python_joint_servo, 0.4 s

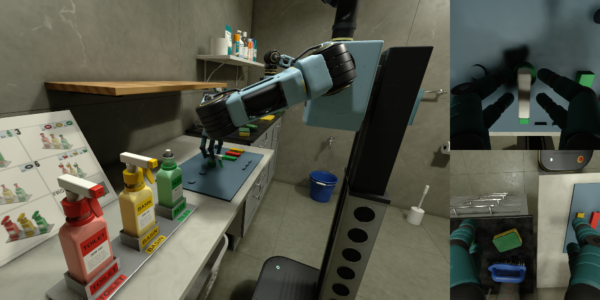R joints 154 90 -138 128 -80 103 129, 348 -348 254, 0 0 -100, 0 100 0, 112, tips 19 -66 131, 19 66 131, -19 66 131, -19 -66 131. L joints 62 28 -75 95 -115 93 -25, 459 78 65, -1 0 -100, 3 -100 0, 29, tips 18 23 131, 19 -23 131, -19 -23 131, -19 23 131. Torso joints 768. Base. Camera 70 795 376, 39 -86 -34, -90 -43 4
right.servo_j([2.692, 1.571, -2.411, 2.227, -1.395, 1.792, 2.246])
right.gripper.move(0.112)
right.move_thumb(0.019, -0.066, 0.131)
right.move_index(0.019, 0.066, 0.131)
right.move_middle(-0.019, 0.066, 0.131)
right.move_ring(-0.019, -0.066, 0.131)
left.servo_j([1.074, 0.483, -1.305, 1.660, -2.000, 1.627, -0.435])
left.gripper.move(0.029)
left.move_thumb(0.018, 0.023, 0.131)
left.move_index(0.019, -0.023, 0.131)
left.move_middle(-0.019, -0.023, 0.131)
left.move_ring(-0.019, 0.023, 0.131)
torso.move(0.768)
base.move(0.000, 0.000, 0.000)

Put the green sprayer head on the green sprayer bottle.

left.servo_j([1.068, 0.489, -1.308, 1.662, -2.006, 1.618, -0.437])
left.gripper.move(0.030)
